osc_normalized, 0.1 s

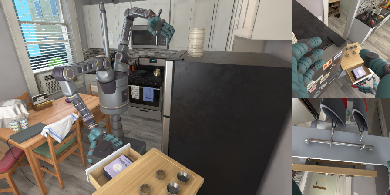R 304 -625 820, 62 -24 -74, 28 96 -8, 202, tips 0 -149 209, 37 147 215, 0 147 215, -37 148 215. L 635 -183 1742, 55 -69 -46, -71 -68 16, 107, tips 0 69 232, 37 -67 234, 0 -67 235, -37 -66 235. Camera 1007 -1463 1769, -34 85 -39, 93 37 -1

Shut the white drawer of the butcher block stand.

[0.028, -0.012, -0.076, -0.007, -0.004, 0.002, -1.00, 0.000, 0.000, 0.000, 0.000, 0.000, 0.000, 0.000, 0.000, 0.000, 0.000, 0.000, 0.000, 0.000, -0.001, 0.000, 0.000, 0.000, 0.000, -0.07, 0.000, 0.000, 0.000, 0.000, 0.000, 0.000, 0.000, 0.000, 0.000, 0.000, 0.000, 0.000]
